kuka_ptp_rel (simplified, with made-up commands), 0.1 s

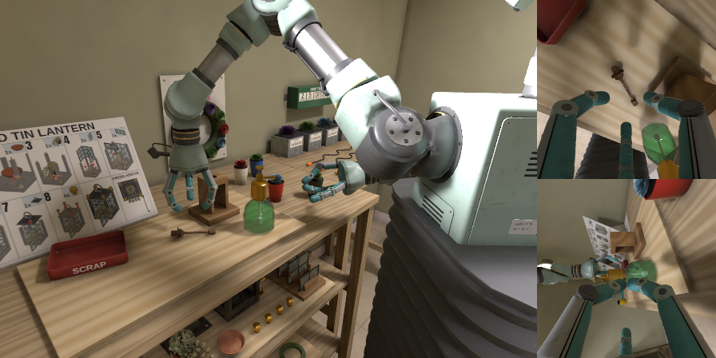R joints 59 1 -85 108 -153 31 48, 324 313 121, -1 98 -21, -50 -19 -85, 59, tips 0 -9 146, 9 5 147, -82 47 141. L joints 139 26 113 109 34 48 -102, 230 606 109, 0 0 -100, 96 27 0, 55, tips 0 36 147, 31 -18 146, -31 -18 147. Torso joints 349. Base. Camera -471 429 450, 93 -1 -37, 0 -100 2

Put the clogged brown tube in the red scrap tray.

R: GRIP(70.4)
R: SET_thumb({thumb_x 0.0, thumb_y -6.9, thumb_z 0.2})
R: SET_index({index_x 7.0, index_y 4.1, index_z 0.5})
R: SET_middle({middle_x -7.3, middle_y 4.0, middle_z 0.1})
L: PTP_REL {A1 -0.33, A2 0.67, A3 0.64, A4 -0.09, A5 0.59, A6 -0.91, A7 -0.28}
L: GRIP(44.9)
